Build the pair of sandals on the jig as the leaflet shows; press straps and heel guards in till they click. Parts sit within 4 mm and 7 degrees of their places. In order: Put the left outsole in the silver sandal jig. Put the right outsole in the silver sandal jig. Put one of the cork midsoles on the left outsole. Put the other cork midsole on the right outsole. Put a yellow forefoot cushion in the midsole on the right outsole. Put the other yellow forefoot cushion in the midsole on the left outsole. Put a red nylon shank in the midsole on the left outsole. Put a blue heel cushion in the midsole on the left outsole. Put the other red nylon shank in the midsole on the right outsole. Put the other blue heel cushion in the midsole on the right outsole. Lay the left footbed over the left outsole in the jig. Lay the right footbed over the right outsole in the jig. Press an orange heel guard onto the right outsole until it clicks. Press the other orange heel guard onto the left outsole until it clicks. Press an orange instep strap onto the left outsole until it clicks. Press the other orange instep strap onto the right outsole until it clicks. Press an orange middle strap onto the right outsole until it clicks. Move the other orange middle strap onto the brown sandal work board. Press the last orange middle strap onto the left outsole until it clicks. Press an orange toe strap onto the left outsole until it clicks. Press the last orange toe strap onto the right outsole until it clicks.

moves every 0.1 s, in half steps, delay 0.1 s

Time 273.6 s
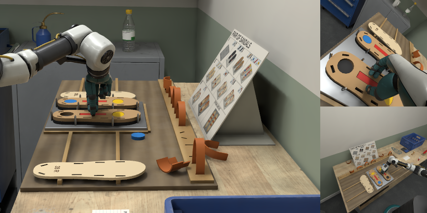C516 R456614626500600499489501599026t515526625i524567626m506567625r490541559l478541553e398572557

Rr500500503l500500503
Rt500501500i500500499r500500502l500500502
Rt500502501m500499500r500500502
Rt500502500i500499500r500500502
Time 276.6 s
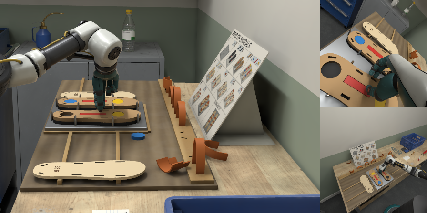C516 R461612633500600499489501599025t515527624i524566625m506567626r490540566l478539560e400576568

hold
hold
hold
R505496494500508500500t500494500i500506500m500506499
R514494485500516500500t500490500i500510500m500510499
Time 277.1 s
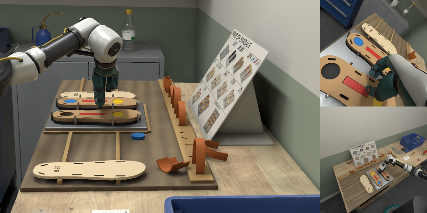C516 R461610633500600499489501599025t515527624i524566625m506567626r490540566l478539560e400575568

R522492473501526498500
R526490468501532498500
R532490462501538498500i500502500
R534490461500542500500
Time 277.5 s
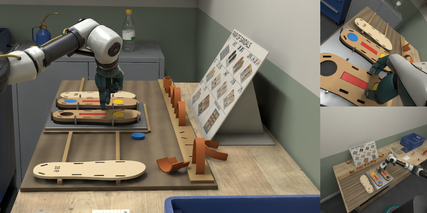C516 R465609628500600499504501600043t515518624i524576625m506577625r490540566l478539560e400572562

R538492458500544500500
R537492460500544500500
R536492457500544500500
R536492457501544498500
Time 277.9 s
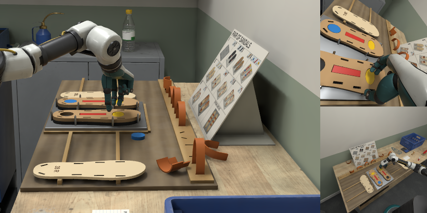C516 R472608621499600500531501595045t515517624i524576625m506577625r490540566l478539560e400568555

R536492457501544498500
R538494458501544498500
R538496458498544499500
R538500458498542499500
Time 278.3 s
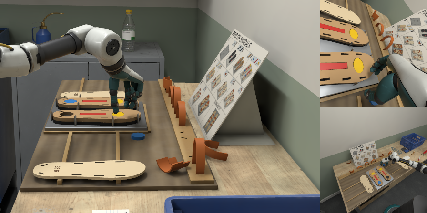C516 R480607612500600501558500582045t515517624i524576625m506577625r490540566l478539560e400564549

R535502459500542500500
R534506461500540500500
R528512469500534500500
R519516478499526497500
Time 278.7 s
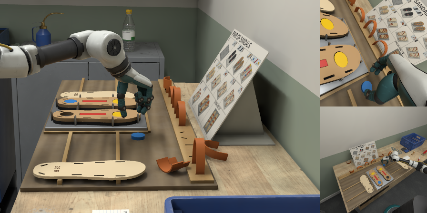C516 R487608604499600501578500563045t515517624i524576625m506577625r490540566l478539560e399564549

R510512489499514497500
R503504495498506499500
hold
hold
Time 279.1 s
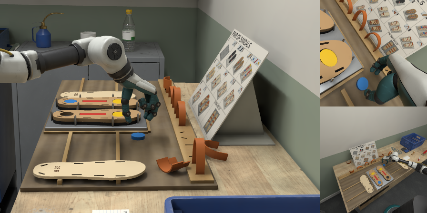C516 R491611601500600500585500553045t515517624i524576625m506577625r490540566l478539560e399566551

hold
R496518503
R496540505
R494552504
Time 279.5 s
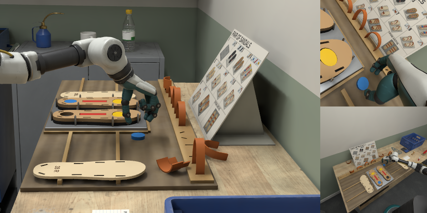C516 R491613601500600500585500553045t515517624i524576625m506577625r490540566l478539560e399567551

R496546503
R497536501
R497526501
R497514501501500498500
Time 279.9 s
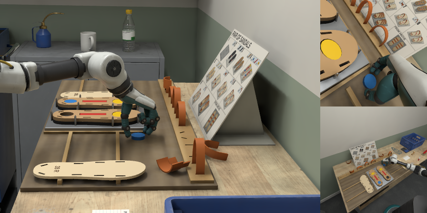C516 R490622601500600500585500553045t515517624i524576625m506577625r490540566l478539560e397572555

hold
R497500501
Rt500506500i500494500m500495500
Rt500511500i500489500m500489500
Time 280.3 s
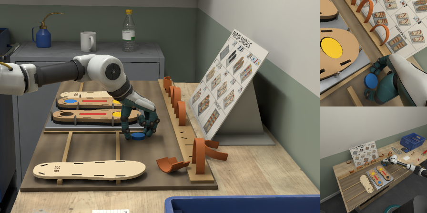C516 R490623601500600501585499553044t515517624i524576625m506577625r490540566l478539560e396573556

Rt500505500i500495500m500495500
Rt501509499i500498499r500500499l500500499
Rt501515498i499497499m500498499r500500497l501500497
Rt501518496i499494498m500495498
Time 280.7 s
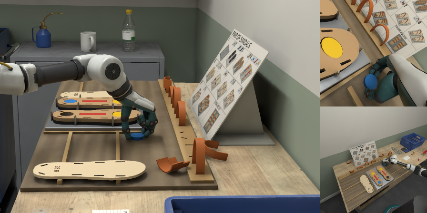C516 R490623601500600500585500553036t515519625i524570625m507571625r490540566l478539559e396573556

Ri499494499r500500497l501501497
Ri499493499m500495499r500500497l501501497
Rt501515497
Rr500500497l500500498
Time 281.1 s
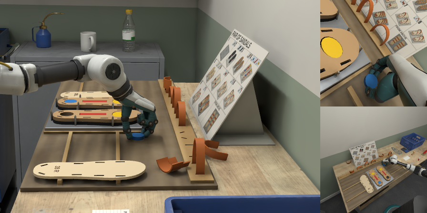C516 R490623601500600500585500553031t515523624i523569625m507570625r490540561l479540555e396573556

Rm499495498r500500497l500500498
hold
R497488501r500501497l500501498
R496470503
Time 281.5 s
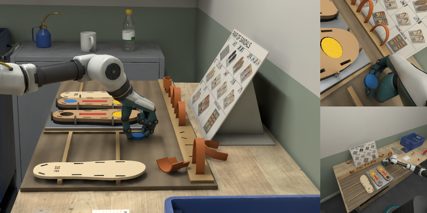C516 R490623601500600500585500553031t515523624i523568625m506569624r490540559l479540553e396573556

R486448507498504499500
R466436515498510499500
R441436527500514500500r499501499l500501499
R420446537500520500500
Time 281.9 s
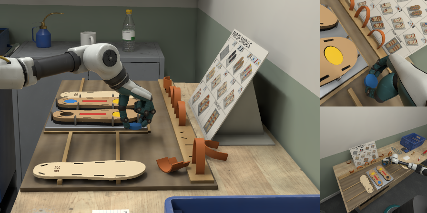C516 R487615603501600500587500549031t515524624i523569625m506569624r490541557l479541552e396570551

R409460543500522500500
R402472546500526500500
R402480548501526503500
R398486551501528503500
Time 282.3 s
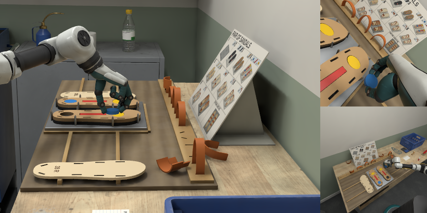C516 R469608611501600500593499536031t515524624i523569625m506569624r490542556l478542551e392567543

R399492549499526502500
R401496550499526502500
R404504547499526502500
R411510546499524502500
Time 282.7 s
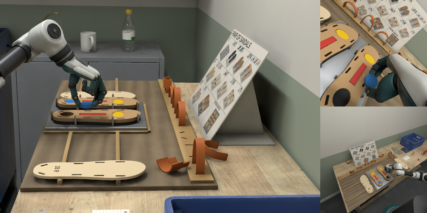C516 R451606619501600501598499518031t515524624i523569625m506569624r490542556l478542551e381584553

R426518538497518501500
R449526527497512501500
R471526515
R488516506499504502500
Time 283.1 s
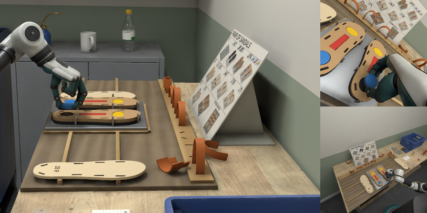C516 R438610625501600500600499507031t515524624i523569625m506569624r490542556l478542551e362600575

R496504503t500513497m500495499r500501500
hold
hold
hold
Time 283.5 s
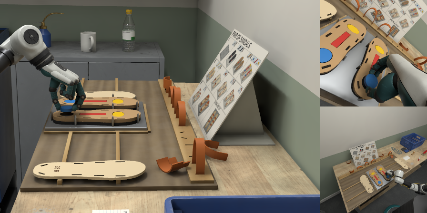C516 R437612625500600500600500506031t514524624i523569625m506570625r490542556l478542551e360601577

hold
hold
R501498503
hold
hold
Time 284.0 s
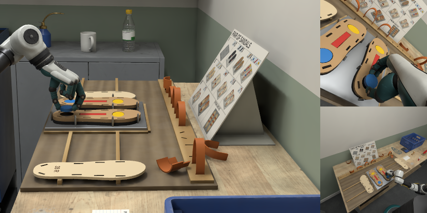C516 R437612625500600500600500506031t514524624i523569625m506570625r490543556l478542551e360601577

hold
R497508501
R496518500t501510498i500494498m500496498
R496516500t500503500i500498500m500498500
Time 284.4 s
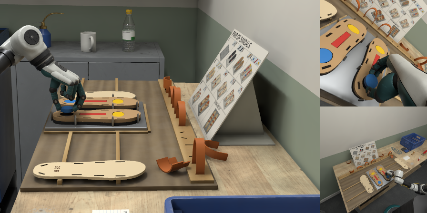C516 R438613625500600500600500506031t514524624i523569625m506570625r490543556l478542551e360601577

Rt500499500i500501500m500501500
Rt500497500i499504500m500503500
R499498502t500496500i500505500m500505500
Rt501495500i500507500m500506500r500500503l500499504
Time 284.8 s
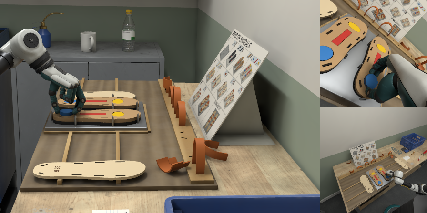C516 R437614625500600500600500506036t514521624i523571625m506572625r490543556l478542551e358601577

Rt501495500i501507500m500503500r500499504l500499503
Rt501498500r500498507l501498506
Ri500503500l500499503
Ri500499500r500501503l500500503
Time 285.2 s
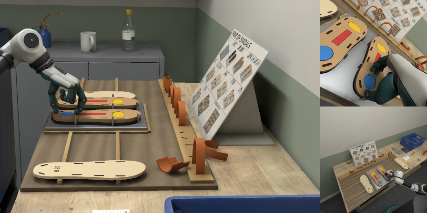C516 R437614625500600500600500506046t515517624i524578625m506576625r490541562l478540556e358601576

Ri500498500r500500502l500500502
Rr500500502
Ri500498500
Rl501500501
R500488509500496500500t500488500i500512500m500513500r500499501
R501472521500488500500t500476500i500528499m500525500
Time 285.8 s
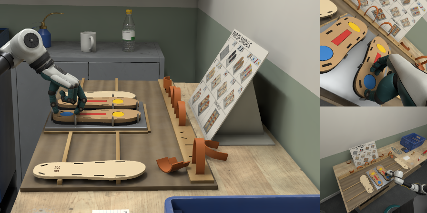C516 R437614625500600500600500506044t515517624i524576625m506576625r490541565l478539558e358601576

R507460537500476500500t500477500m500524500
R508464553500466500500t501482499i500514499
R512472563500460500500
R513480570500458500500t500498499
